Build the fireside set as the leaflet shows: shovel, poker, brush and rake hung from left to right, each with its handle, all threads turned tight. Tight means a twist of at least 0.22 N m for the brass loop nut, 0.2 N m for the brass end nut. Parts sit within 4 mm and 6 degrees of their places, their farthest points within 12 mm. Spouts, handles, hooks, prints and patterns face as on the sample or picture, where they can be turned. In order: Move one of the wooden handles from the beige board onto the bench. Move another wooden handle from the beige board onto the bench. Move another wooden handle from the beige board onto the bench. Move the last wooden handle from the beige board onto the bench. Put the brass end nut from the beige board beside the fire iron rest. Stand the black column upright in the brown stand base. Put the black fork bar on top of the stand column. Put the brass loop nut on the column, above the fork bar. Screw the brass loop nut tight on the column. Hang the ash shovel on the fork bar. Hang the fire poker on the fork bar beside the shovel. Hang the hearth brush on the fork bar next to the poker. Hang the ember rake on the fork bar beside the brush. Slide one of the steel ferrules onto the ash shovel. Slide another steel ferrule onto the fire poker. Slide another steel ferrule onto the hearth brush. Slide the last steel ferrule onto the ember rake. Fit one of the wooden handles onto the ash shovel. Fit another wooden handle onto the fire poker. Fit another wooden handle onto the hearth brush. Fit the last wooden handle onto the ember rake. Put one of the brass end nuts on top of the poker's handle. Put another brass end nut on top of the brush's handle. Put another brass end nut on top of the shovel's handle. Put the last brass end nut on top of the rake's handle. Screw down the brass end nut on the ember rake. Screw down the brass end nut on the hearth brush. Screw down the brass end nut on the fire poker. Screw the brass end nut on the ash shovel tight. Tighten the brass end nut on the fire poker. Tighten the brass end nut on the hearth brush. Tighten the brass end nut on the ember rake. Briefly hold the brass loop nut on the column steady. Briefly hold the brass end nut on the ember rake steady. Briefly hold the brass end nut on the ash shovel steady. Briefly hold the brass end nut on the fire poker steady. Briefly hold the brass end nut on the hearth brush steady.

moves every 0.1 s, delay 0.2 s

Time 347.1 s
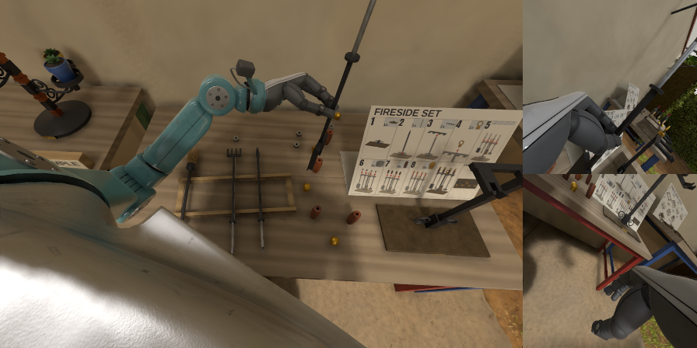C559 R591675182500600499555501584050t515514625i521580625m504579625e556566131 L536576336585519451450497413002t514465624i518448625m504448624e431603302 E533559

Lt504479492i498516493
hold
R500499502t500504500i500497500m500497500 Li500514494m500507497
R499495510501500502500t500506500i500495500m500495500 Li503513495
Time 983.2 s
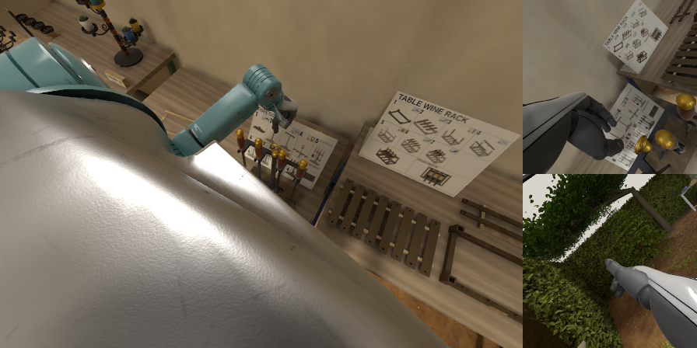C564 R605637107595500531531500405000t565596580i523581605m504584611e527577135 L516642364488599494429487431024t515473624i521434625m504434625e448606310 E544563

L496528499
L497522499
L499512499
hold
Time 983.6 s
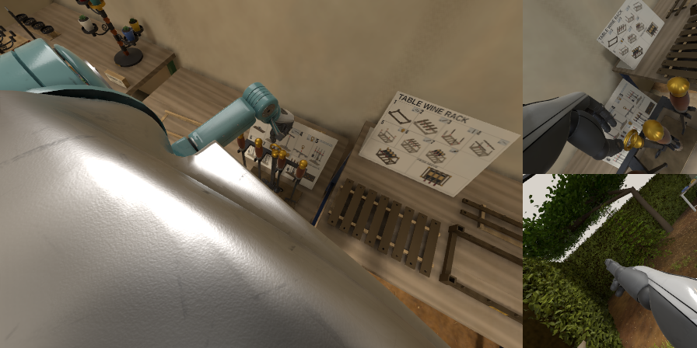C564 R605637107595500531531500405000t565596580i523581605m504584611e527577135 L515653362487599494428487432024t515473624i521434625m504434625e446608306 E544563

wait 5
L500499501
hold
hold
hold
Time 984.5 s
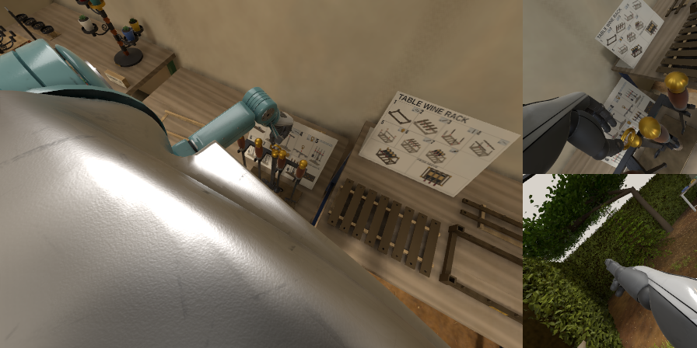C564 R605637107595500531531500405000t565596580i523581605m504584611e527577135 L515655362488599494428487432024t515473624i521434625m504434625e446608305 E544563

L500507499
L499514498
L498517498
L497516499
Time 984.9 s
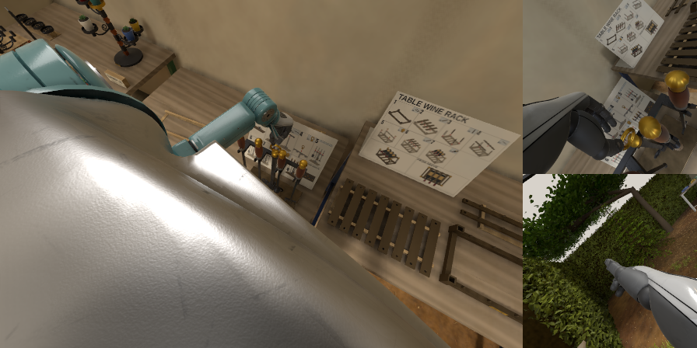C564 R605637107595500531531500405000t565596580i523581605m504584611e527577135 L515657362488599494428487432024t515473624i521434625m504434625e446608305 E544563

L497516499
L498515499
L498514499
L498512499
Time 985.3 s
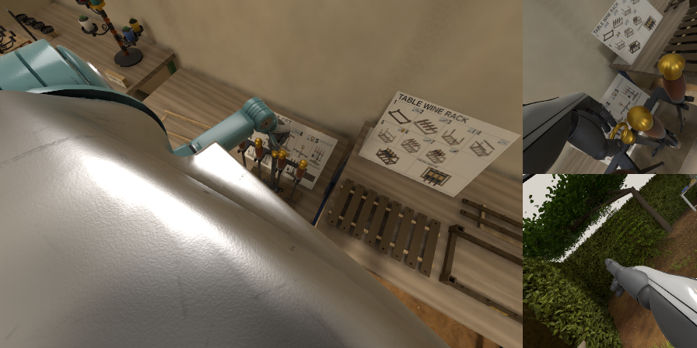C564 R605637107595500531531500405000t565596580i523581605m504584611e527577135 L514664362488599494428487432024t515473624i521434625m504434625e446608304 E544563

L499508499
hold
hold
hold
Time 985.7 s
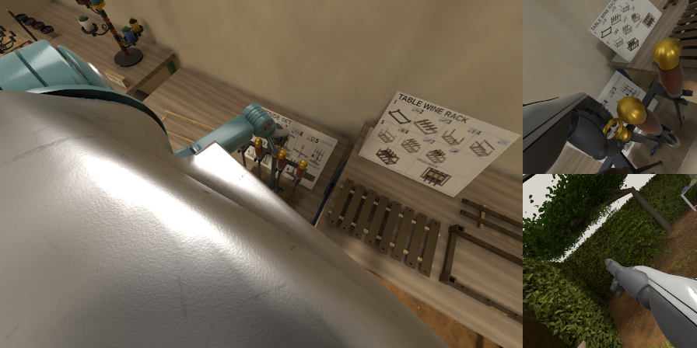C564 R605637107595500531531500405000t565596580i523581605m504584611e527577135 L513668361487599494428487432024t515473624i521434625m504434625e446609303 E544563

L500499500499511500500t500495500i500504500m500504500
L501499501498521499500t501491498i500505499m500503499
L500500502497525498500t500499500i500501500m500502500
L500501501496526498500t500496499i500503499m500502499
L501500500496526498500t501486496i499510497m500506498
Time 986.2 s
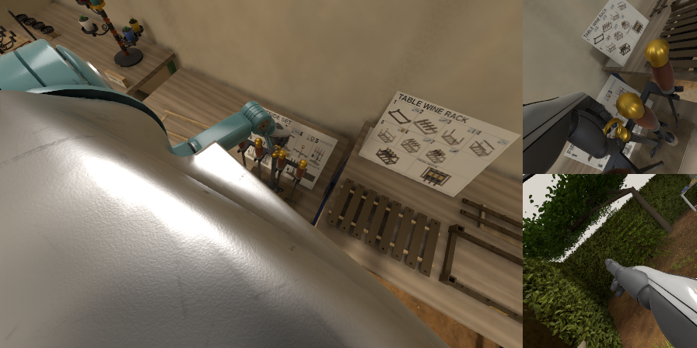C563 R605637107595500531531500405000t565596580i523581605m504584611e527577135 L513668362487599495419486443016t515469624i521437625m504437625e444607307 E544563

L501500500496526498500t502480493i499514495m500507497
L500500500496526499500i500512496
L500500500497524499500t497489496m500502500
L501500499498516499500t495493498i501510497
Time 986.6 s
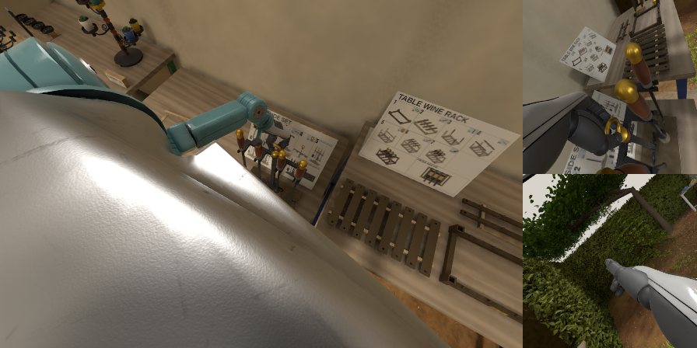C564 R605637107595500531531500405000t565596580i523581605m504584611e527577135 L514668362488599495403487478006t519462622i520440624m504442623e442602317 E544563

Lt494495499m500499501
L500500499t493497499i501508497
Lt492500500i501506498m500497501
L500500499498502501500t491503501i501504499m500497501
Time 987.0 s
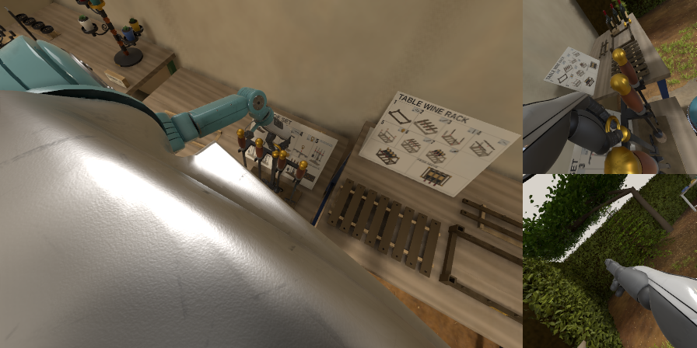C564 R605637107595500531531500405000t565596580i523581605m504584611e527577135 L514668362489599496401489500005t522461622i520438625m504444623e444599321 E544563

L500500499498507501500t491503501i501503499m500497501
L500500499498511500500
L500500499498509500500
hold
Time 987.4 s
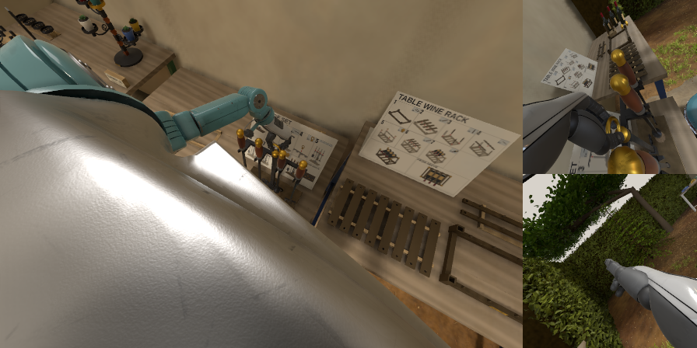C564 R605637107595500531531500405000t565596580i523581605m504584611e527577135 L514668362488599495401488506010t522465623i519438625m504440624e445599322 E544563

Lt493499499
Lt493498499
L500500499499502500500i502504499
L500500499498506500500t493495499i501506499m500501500
L500500498498510500500t493493498i501507498m500502499
L500500498498508500500
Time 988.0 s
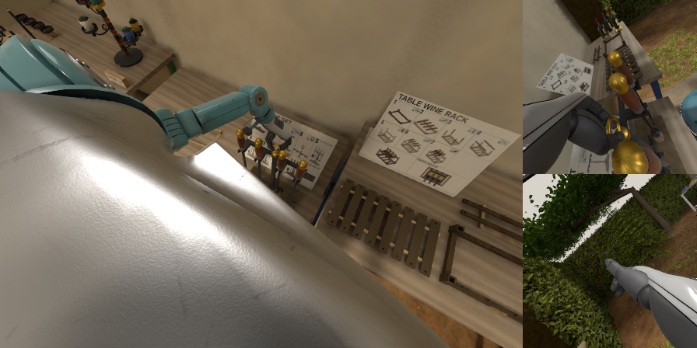C564 R605637107595500531531500405000t565596580i523581605m504584611e527577135 L514668362488599495401489511011t523465623i519438625m504440624e446598324 E544563

Lt492495499i502506499
Lt492497499m500499501
L500500498499502501500i502505499
Lt492499500
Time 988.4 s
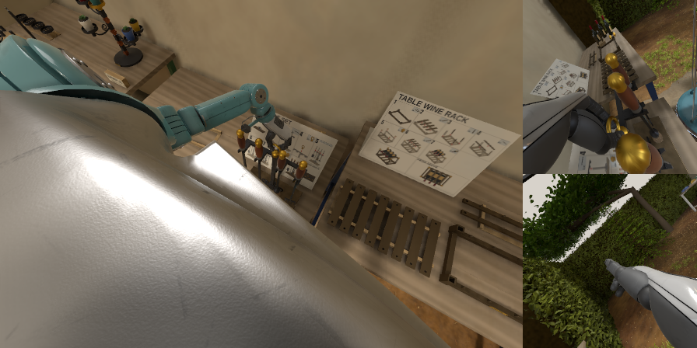C564 R605637107595500531531500405000t565596580i523581605m504584611e527577135 L514668362488599495402489519009t524464623i519438625m504442624e448598325 E544563

L499501498t493499500i502504499m500499500
L499501498500498501500t493501500i502502499m500498500
L499501498500494501500t492504501i502498500m500495501
L499500498500489501500t492507501i501496500m500494501
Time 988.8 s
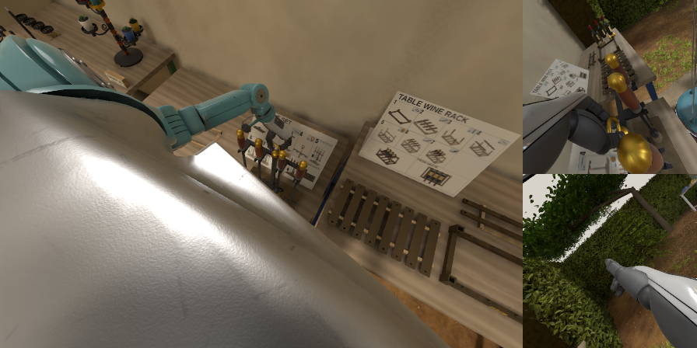C564 R605637107595500531531500405000t565596580i523581605m504584611e527577135 L514668362488599495402489518011t525466624i519438625m504440624e448598325 E544563

L499500499501485501500t491506501i501495501
L499500499502483501500t491505500i502495501
L500500499502483501500t493503500i502495501
L500498500502483501500t495502499
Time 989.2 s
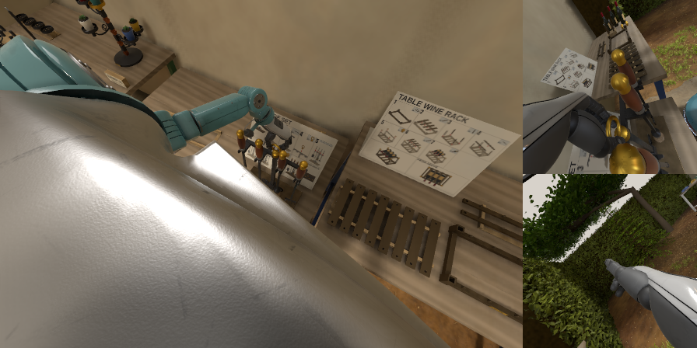C564 R605637107595500531531500405000t565596580i523581605m504584611e527577135 L514668362488599494401488500022t518472625i520436625m504434625e445599323 E544563

L501493501502484501500
L503476502502490501500t501499500i500501500
L505458503t503498501e495496504
L507449504i499502500
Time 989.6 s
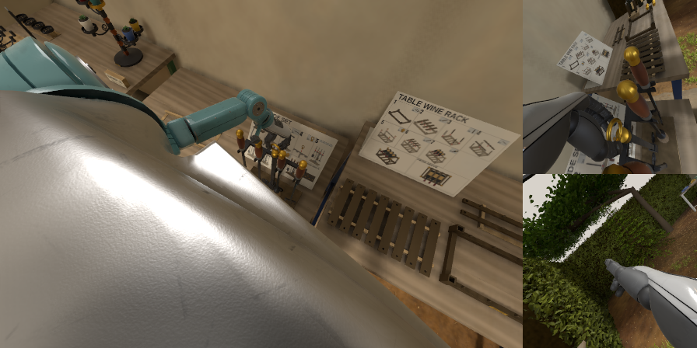C564 R605637107595500531531500405000t565596580i523581605m504584611e527577135 L514666362487599494404486477027t512475624i522432626m504434625e441601318 E544563

L508451501500500499500t502502500i499498500m500497500
L513461488500499498500t501506500i500494500m500493500
L519474474501497497500
L524486463502496496500
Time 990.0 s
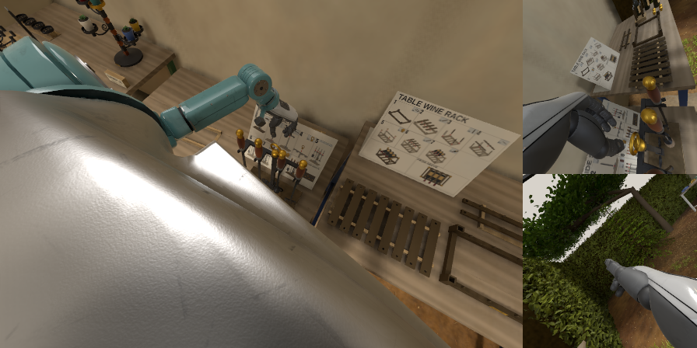C564 R605637107595500531531500405000t565596580i523581605m504584611e527577135 L517645362488599495404487475027t515474625i521432626m504432625e440598321 E544563

L526494459503496495500
L526498459503496494500
L524499462502497494500
L518499470501498496500
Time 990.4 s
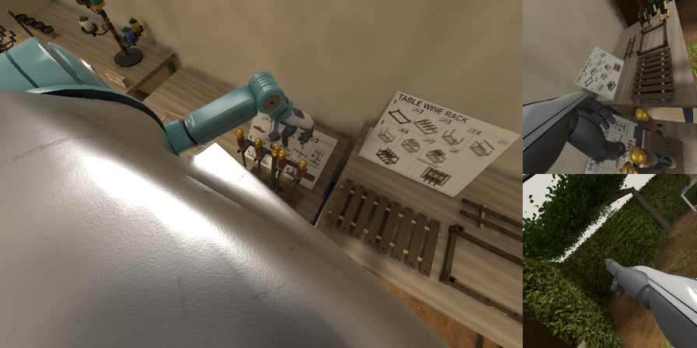C564 R605637107595500531531500405000t565596580i523581605m504584611e527577135 L527640347494600498405494470037t515479625i521427626m504427626e441602316 E544563

L512500480501498498500
L506500490
hold
L500500500
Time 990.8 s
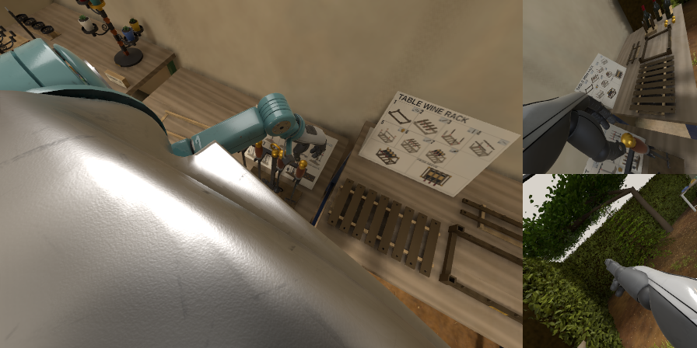C564 R605637107595500531531500405000t565596580i523581605m504584611e527577135 L535640336500600500406500466037t515479625i521427626m504427626e444607308 E544563

hold
L500502500i500501500m500501500
L499508501
L499515501
L499520501
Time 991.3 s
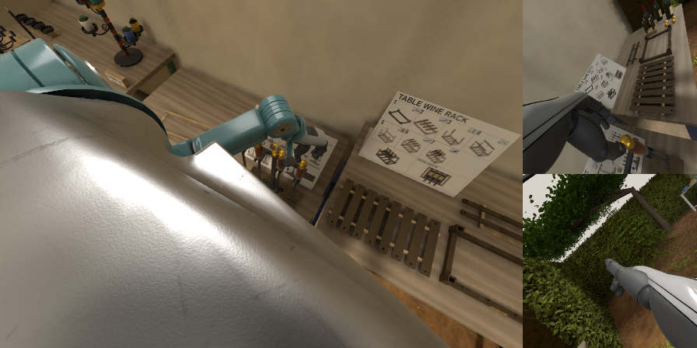C564 R605637107595500531531500405000t565596580i523581605m504584611e527577135 L535640335500600500406500466037t515479625i521427626m504427626e445607307 E544563

L499520500
L499518500
L500514500
L500508500
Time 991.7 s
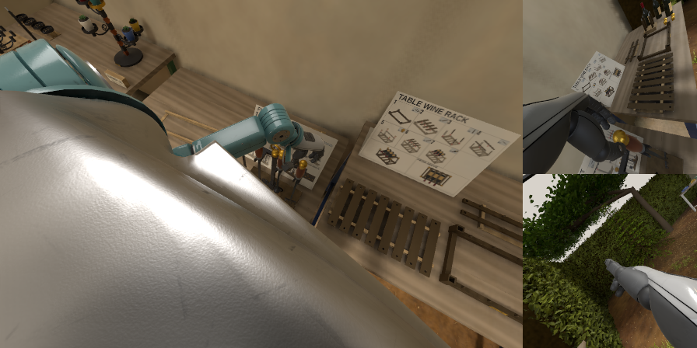C564 R605637107595500531531500405000t565596580i523581605m504584611e527577135 L534647336500600500406500466036t515479625i521428626m504428625e444607306 E544563

hold
hold
Lt500496500i500504500m500503500
Lt500493500i500507500m500505500
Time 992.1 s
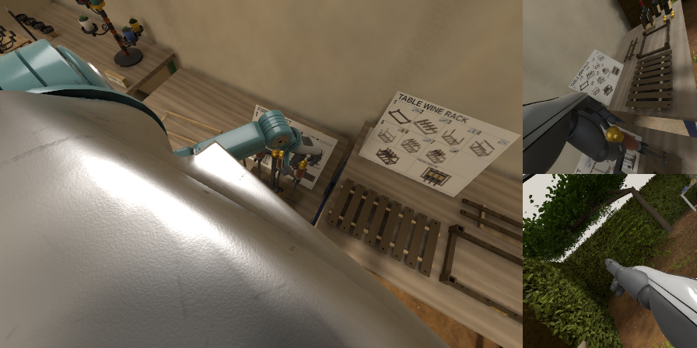C564 R605637107595500531531500405000t565596580i523581605m504584611e527577135 L534651336500600500406500466036t515479625i521428626m504428625e444608305 E544563

Li500507500m500505500
Lt500494500i500507500m500505500
Lt500494500i500507500m500505500
Lt500499500i500502500m500506500
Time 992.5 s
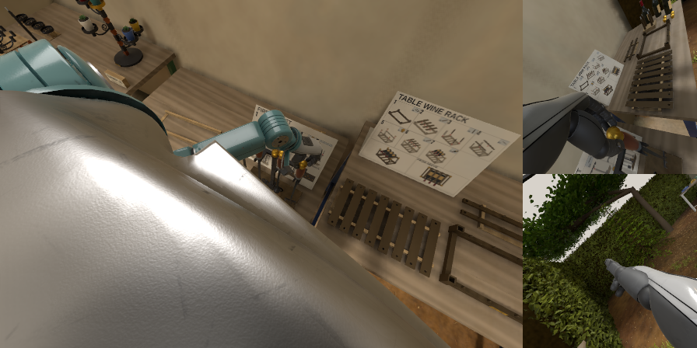C564 R605637107595500531531500405000t565596580i523581605m504584611e527577135 L534651336500600500406500466024t515473625i521435626m504433626e444608305 E544563

Lt500500499m500503500
Lt500492498i499507498m500501499
Lt501486496i499510497m500502498
hold
hold
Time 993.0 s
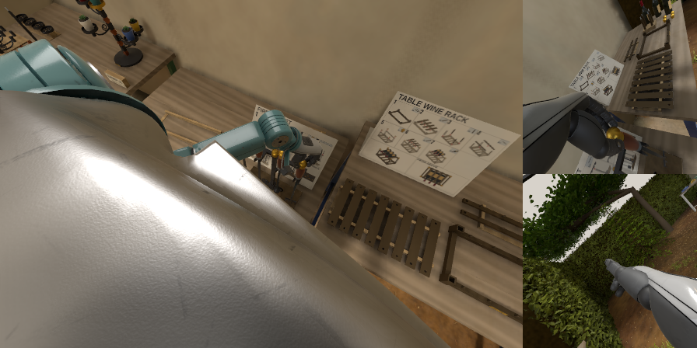C564 R605637107595500531531500405000t565596580i523581605m504584611e527577135 L534651336500600500406500466021t515473625i521437626m504436626e444608305 E544563

L500499500500504499500t501488497m500503499
L500499500500507499500
L500499501500509500500
L500499500500509500500
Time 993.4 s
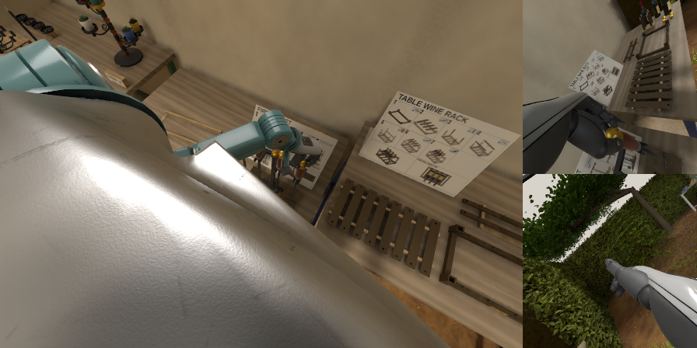C564 R605637107595500531531500405000t565596580i523581605m504584611e527577135 L534651336500600500405500468019t515471624i521438626m504436625e443607305 E544563

Lt501487497i499510497
L500499500500502500500
Lm500504499
hold
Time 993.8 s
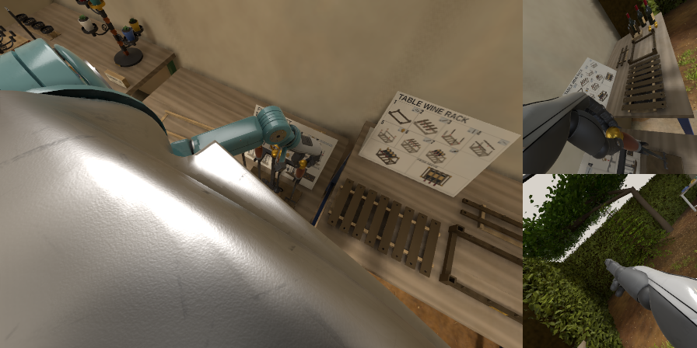C564 R605637107595500531531500405000t565596580i523581605m504584611e527577135 L534651336500600500402500479019t515471624i521438626m504436625e442606309 E544563

Lt502486497
Lt502486496
Lt501493498i500505498m500502499
Lt500501500i500501500m500501500
Li500499500m500499500
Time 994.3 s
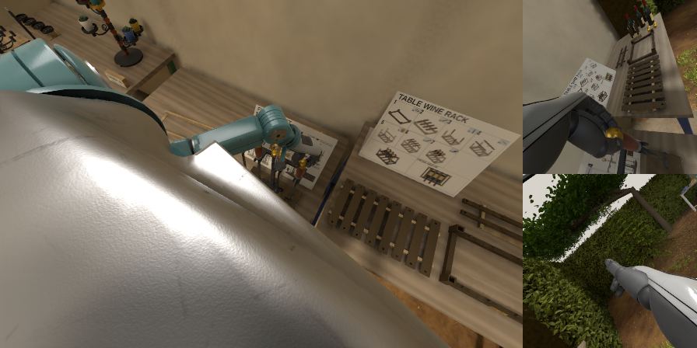C564 R605637107595500531531500405000t565596580i523581605m504584611e527577135 L534651336500600500402500479019t515471625i521438626m503436625e442606309 E544563

Lt500501500i500498500m500498500
Lt500501500i500498500m500497500
Lt500502500i500497500m500497500
Lt500508500i500491500m500492500
Lt500507499i500492499m501494499
Lt500503499
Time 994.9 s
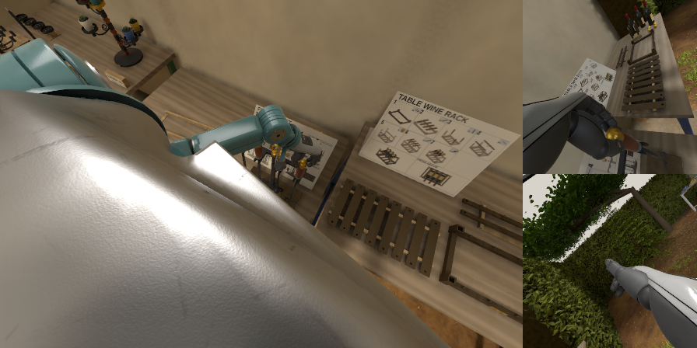C564 R605637107595500531531500405000t565596580i523581605m504584611e527577135 L534651336500600500402500479027t515475625i521434626m503433626e442606309 E544563

Lm500499500
hold
hold
Li500501500
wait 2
L500491499
L499481500
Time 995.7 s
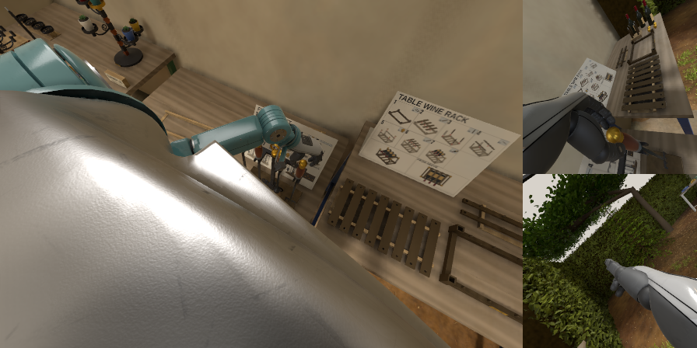C564 R605637107595500531531500405000t565596580i523581605m504584611e527577135 L534651336500600500402500479037t515479624i521427625m504427625e442606309 E544563

L492474505e495496506
L483474511
L471483518
L461493523
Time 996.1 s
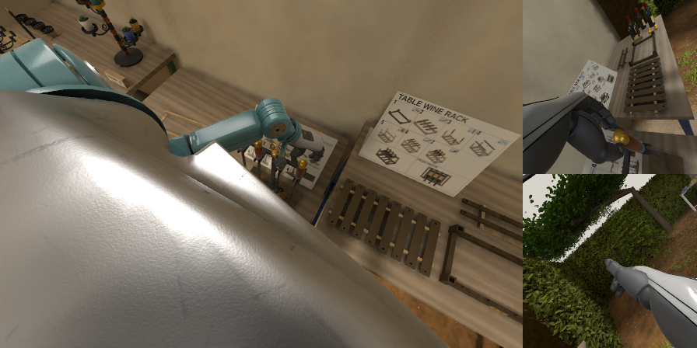C564 R605637107595500531531500405000t565596580i523581605m504584611e527577135 L533644336500600500402500479037t515479624i521428625m504427625e441605311 E544563

L457499525
L457500526
L457501526e468478503
L457500526e471478502
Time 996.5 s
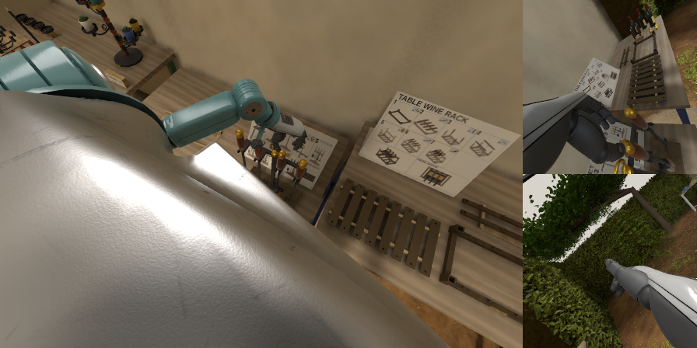C564 R605637107595500531531500405000t565596580i523581605m504584611e527577135 L518639345500600500402500479037t515479624i521428625m504427625e428598315 E544563

L458500525
L458500525
L459500524
L463500522
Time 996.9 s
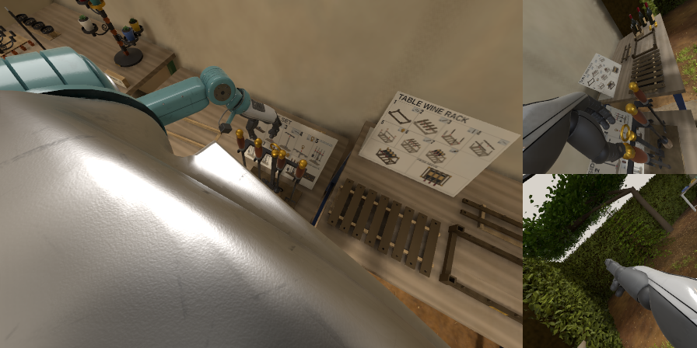C564 R605637107595500531531500405000t565596580i523581605m504584611e527577135 L500639356500600500402500479037t515479624i521428625m504427625e415588316 E544563

L472500517
L482500511
L491500506
hold
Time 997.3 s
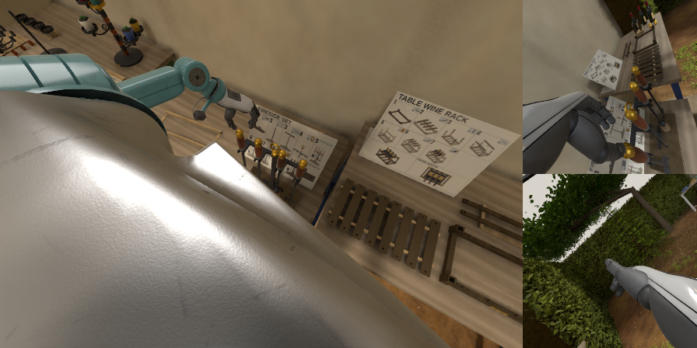C564 R606637107595500531531500405000t565596580i523581605m504584611e527577135 L485639365501600500402501479037t515479624i521428625m504427625e408580316 E544563

hold
hold
hold
L500508499t500501500
L500517499t501497500i500502500m501502500
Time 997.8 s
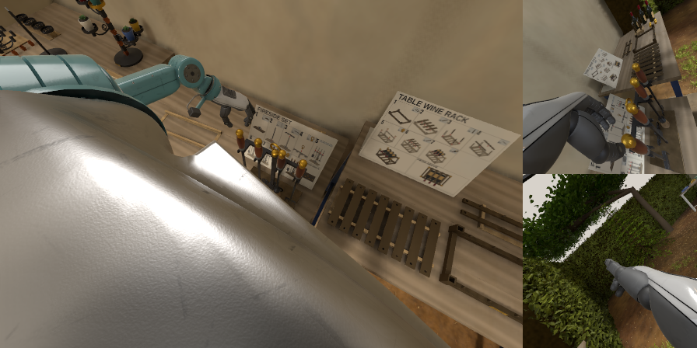C564 R605637107595500531531500405000t565596580i523581605m504584611e527577135 L482639367500600500402500479037t515479624i521428625m504427625e407579316 E544563

L500521499t500499500i499500500m500501500
L499520499t500497500i500502500m500501500
L499518499t500501500i500499500m500499500
L500514500
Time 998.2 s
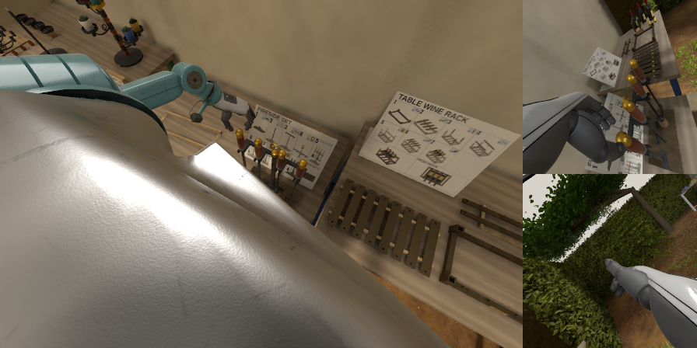C564 R605637107595500531531500405000t565596580i523581605m504584611e527577135 L482645366500600500402500479034t515478624i521429625m504428625e409582315 E544563

L500508500
hold
hold
Lt500498500i500502500m500503500
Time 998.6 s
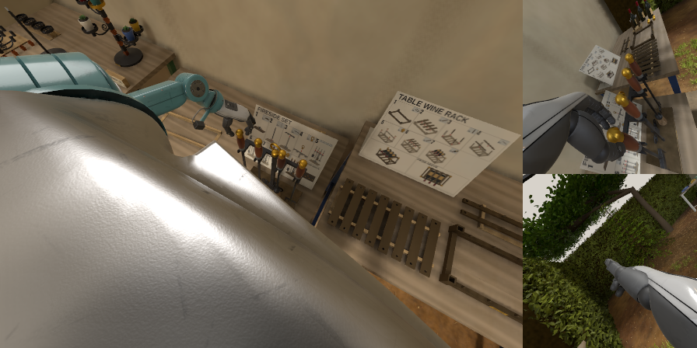C564 R605637107595500531531500405000t565596580i523581605m504584611e527577135 L482651366500600500402500479036t515479624i521428625m504427625e410584314 E544563

Lt500496500i500505500m500505500
Lm500505500
Lt500497500i500505500m500505500
Lt500497500i500505500m500505500
Li500505500m500505500
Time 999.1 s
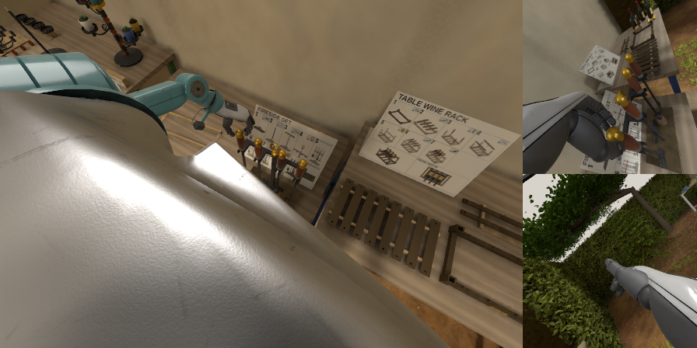C564 R605637107595500531531500405000t565596580i523581605m504584611e527577135 L482651366500600500402500479029t515476624i521432625m504432625e410584314 E544563

Lt500497500i500505500m500505500
Lt500501500i500501500m500501500
Lt500495499i500502499m500501499
Lt501490498i500505498m500503498
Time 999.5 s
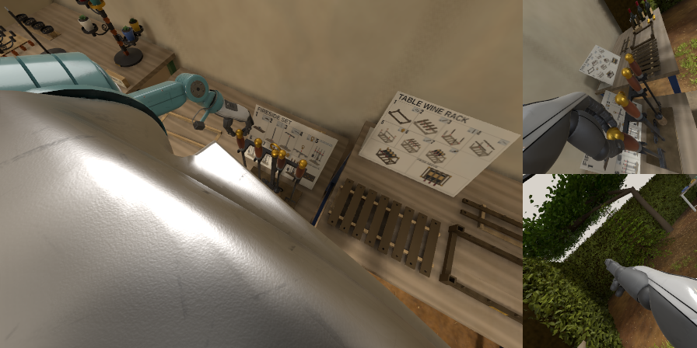C564 R605637107595500531531500405000t565596580i523581605m504584611e527577135 L482651366500600500402500479022t515474624i521437626m504436626e410584314 E544563

L500501500500501500500t501487497i500507498m500504498
L500500500500504500500
L500500500500508500500t500492499i499506499
L500500500500511500500
L500500500500511500500
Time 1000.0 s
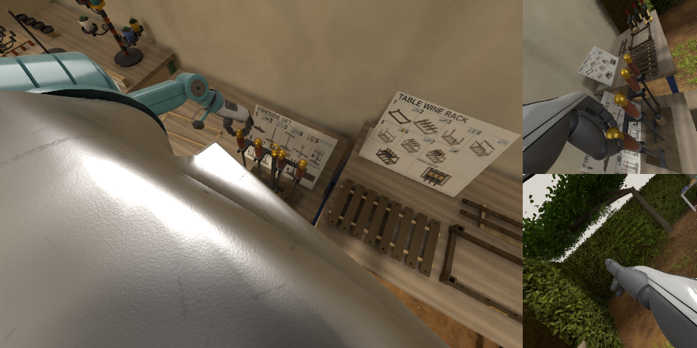C564 R605637107595500531531500405000t565596580i523581605m504584611e527577135 L482651366500600500401500483020t516472624i522437625m504436625e411584315 E544563

L500500500500507500500t500492498
hold
hold
hold
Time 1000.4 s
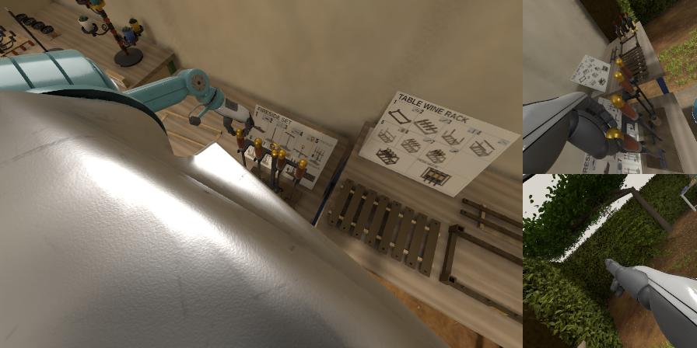C564 R605637107595500531531500405000t565596580i523581605m504584611e527577135 L482651366500600500400500496020t516472624i521438626m504437625e412584317 E544563

hold
L500500500500501500500
L500500500500502500500
L500500500500503500500
L500500500500503500500t499494498i500504498m500503499
Lt500498500i500501500m500501500
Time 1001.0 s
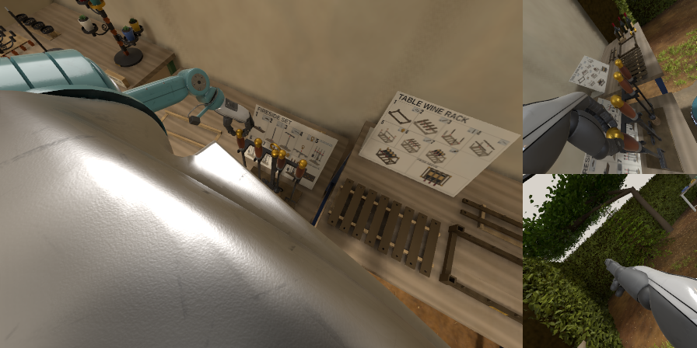C564 R605637107595500531531500405000t565596580i523581605m504584611e527577135 L482651366500600500400500497020t516472624i521438626m504437625e412584318 E544563

Lt500501500i500499500m500499500
Lt500501500i500499500m500499500
Lt500502500i500498500m500498500
Lt500502500i500497500m500497500
Lt500505500i500493500m500494500
Lt500505500i500492500m500493500
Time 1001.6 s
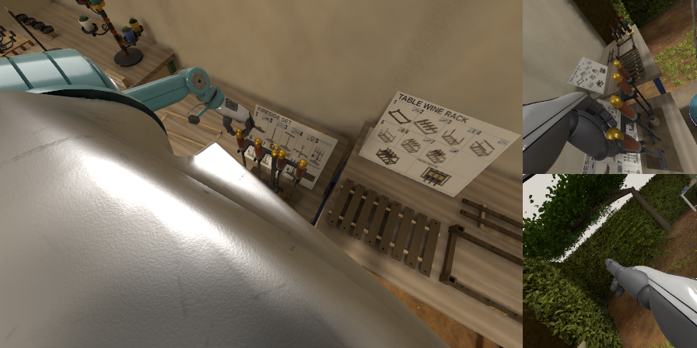C564 R605637107595500531531500405000t565596580i523581605m504584611e527577135 L482651366500600500400500500024t516474624i521435626m503434626e412584318 E544563

hold
hold
Lm501499500
hold
